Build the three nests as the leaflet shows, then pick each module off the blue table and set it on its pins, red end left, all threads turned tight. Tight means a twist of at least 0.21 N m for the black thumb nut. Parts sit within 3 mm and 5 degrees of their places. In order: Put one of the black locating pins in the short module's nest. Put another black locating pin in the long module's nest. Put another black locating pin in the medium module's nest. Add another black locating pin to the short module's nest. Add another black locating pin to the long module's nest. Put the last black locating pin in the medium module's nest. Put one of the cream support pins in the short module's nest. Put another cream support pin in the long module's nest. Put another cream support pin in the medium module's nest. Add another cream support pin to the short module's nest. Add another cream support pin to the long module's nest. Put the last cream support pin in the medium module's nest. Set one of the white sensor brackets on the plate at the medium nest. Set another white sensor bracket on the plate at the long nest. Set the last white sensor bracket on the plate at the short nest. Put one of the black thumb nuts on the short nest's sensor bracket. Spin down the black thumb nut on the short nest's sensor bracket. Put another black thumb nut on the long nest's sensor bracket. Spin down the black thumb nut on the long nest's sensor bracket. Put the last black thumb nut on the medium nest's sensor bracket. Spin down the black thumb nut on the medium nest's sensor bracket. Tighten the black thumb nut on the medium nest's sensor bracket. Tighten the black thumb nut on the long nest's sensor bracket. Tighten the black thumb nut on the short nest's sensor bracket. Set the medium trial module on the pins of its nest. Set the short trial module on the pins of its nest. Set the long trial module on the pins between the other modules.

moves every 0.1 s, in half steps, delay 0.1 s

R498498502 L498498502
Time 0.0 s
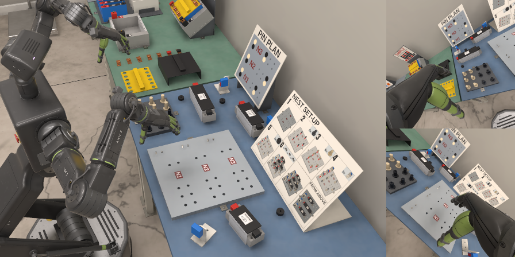C543 R472736498500600500584500554096t515488623i521606624m504606625r487607622l472604602e431719418 L425712582500600500416500446096t515512623i521394624m504394625r487393622l472396602e358680628

hold
Ri501500500r500489501l500498501
Ri502500500m501500500r500458494l502476507
Ri502500500m502500500r502437467l506446496
Rm502500500r503450448l507440468
Rl505462455
Rl501489465
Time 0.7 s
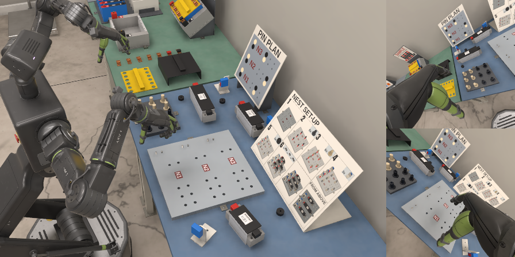C543 R472736498500600500584500554096t515488623i523605624m506606625r489543590l477549597e431719418 L425711582500600500416500446096t515512623i521394624m504394625r487393622l472396602e358680628

Rl500500486
Rr500501495l500501494
hold
R500504500500502500500
R504512497502504502500
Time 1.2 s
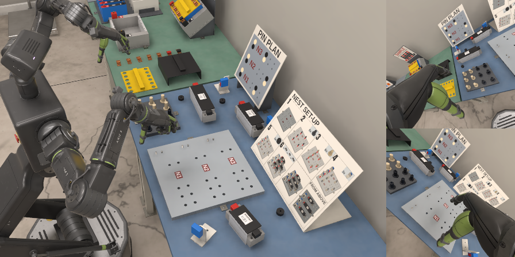C543 R472736498500600500584500554096t515488623i523606624m506606625r490540567l478538560e431719418 L425711582500600500416500446096t515512623i521394624m504394625r487393622l472396602e358680628

R508520497505504503500e517540504
R508526501505506505500
R507530507503506506500
R507534519503504504500e537558521 L498500502
R504534532501500504500e549562534 Le500500500
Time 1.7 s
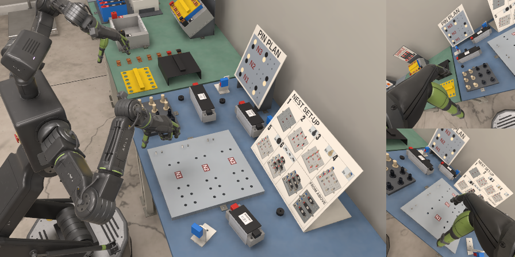C543 R474742498496600503586502551096t515488623i523606624m506606625r490540566l478539560e436729419 L425711582500600500416500446096t515512623i521394624m504394625r487393622l472396602e358680628

R502528540e552552539
R499520549498496498500e553540549
R497514551495496497500e552528553
R495508549495496495500e546516552
R494502541495494493500e534506542
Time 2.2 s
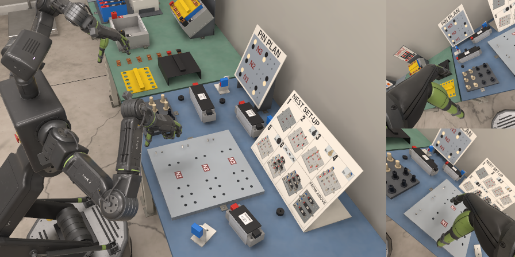C543 R474750508495600503586503552096t515488623i523606624m506606625r490540566l478539560e450742431 L425712582500600500416500446096t515512623i521394624m504394625r487393622l472396602e358680628

R492498531497496494500e524504531
R495496519497498496500e515498518
R497498508e507502507
Re500498500
hold
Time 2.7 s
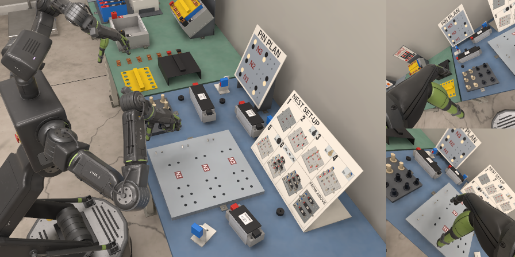C543 R474750515499600499584501554096t515488623i523606624m506606625r490540566l478539560e457743439 L425712582500600500416500446096t515512623i521394624m504394625r487393622l472396602e358680628

hold
R496498503
hold
R497500505t500508501i500489501m500492500
R498512514t500512501i500485501m500488500
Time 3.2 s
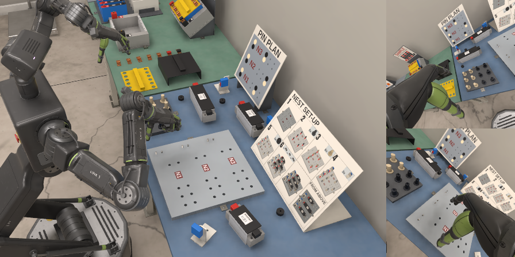C543 R474750516499600500584501554096t515488623i523606624m506606625r490540566l479539560e456743439 L425712582500600500416500446096t515512623i521394624m504394625r487393622l472396602e358680628

R500526528t500513501i501487500m500488500
R502544546t500512500i501489500m500488500
R505558562500500498500t500513500i500488500m500488500
R504566570t500512500i500488500m500488500
R504568570t500512500i500488500m500488500
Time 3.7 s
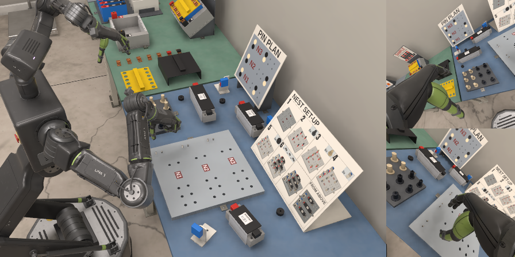C543 R475760525499600499584501554064t515507624i524584625m506588625r490540566l479539560e460748446 L425712582500600500416500446096t515512623i521394624m504394625r487393622l472396602e358680628

R503566568t500511500i500488500m500488500
R504558558t500509500i500495500m500488500
R502542542t500508500i500496500m500495500
R500524526t500503500m500496500
R498508512t500499500i500499500m500499500
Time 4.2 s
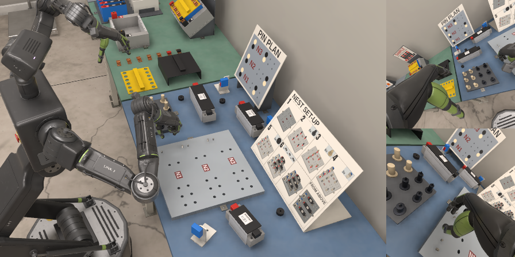C543 R476777542499600500584501554032t515523624i524570625m506570625r490540566l479539560e464758459 L425712583500600500416500446096t515512623i521394624m504394625r487393622l472396602e358680628

R497502505500498498500t500505499i499496499m500495499r500500499l500501499
R498498500t500502500i500499500m500499500
Rr499500500l501500500
Rr500500501
Ri500501500
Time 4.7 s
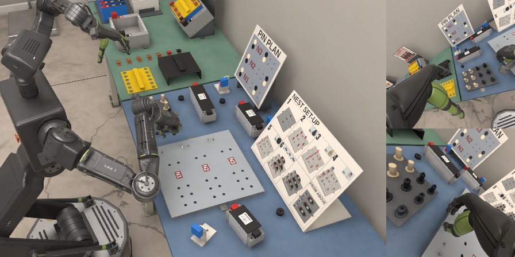C543 R476778543500600500584500555027t515526624i524568625m506568625r490540566l479539559e464759460 L425712583500600500416500446096t515512623i521394624m504394625r487393622l472396602e358680628

R496496501
R496494499
hold
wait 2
R498494500 L496492501
R496482501e500484502 L496482501e500484500
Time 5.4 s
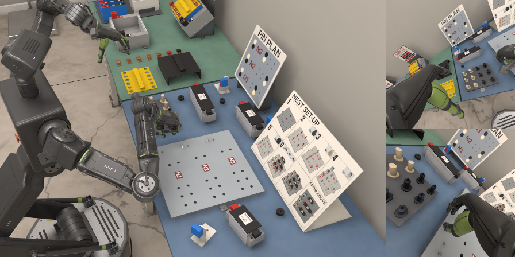C543 R476778543500600500584500555028t515525624i524568625m506568625r490540567l479539560e464759460 L425712583500600500416500446096t515512623i521394624m504394625r487393622l472396602e358680628

R496466501e500468500 L496468499e500468500
R498452502e500458502 L498454500e500458500
R498446500e503456504 L498446500e500456498
R498450500e502456502 L496450501e500458498
R496458501e500460500 L496460501e500462500
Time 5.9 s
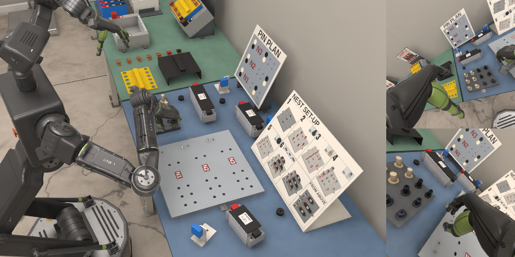C543 R476768543500600500584500555028t515525624i524568625m506568625r490540567l479539560e464751460 L425702582500600500416500446096t515512623i521394624m504394625r487393622l472396602e358672627

R496460501e500462500 L496460501e500462502
R498460500e500462500 L496460501e500462502
R498458500e500460500 L496458501e500460500
R498456500e500460500 L496458501e500460500
R496460501e500462498 L496462501e500462502
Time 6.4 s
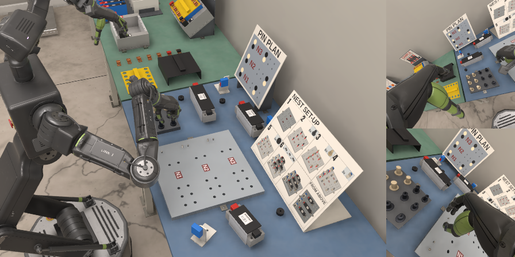C543 R476757543500600500584500555028t515525624i524568625m506568625r490540567l479539560e465740460 L425691582500600500416500446096t515512623i521394624m504394625r487393622l472396602e358661627

R496462501e500462498 L496462501e500462502
R498466500e497464496 L498466500e500462502
R498478500e497472496 L498478500e501470504
hold
hold
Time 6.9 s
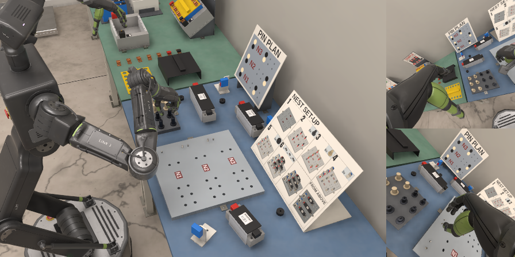C543 R476748543500600500584500555028t515525624i524568625m506568625r490540567l479539560e464730460 L425682582500600500416500446096t515512623i521394624m504394625r487393622l472396602e358650628

hold
hold
hold
R498508512
R500522526
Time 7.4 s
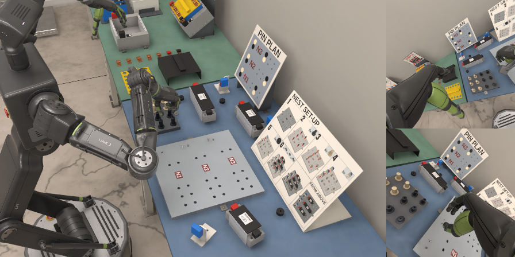C543 R476748543500600500584500555028t515525624i524568625m506568625r490540567l479539560e464729460 L425682582500600500416500446096t515512623i521394624m504394625r487393622l472396602e358650628

R502540542
R504556556
R503566566
R504568570
R503566568
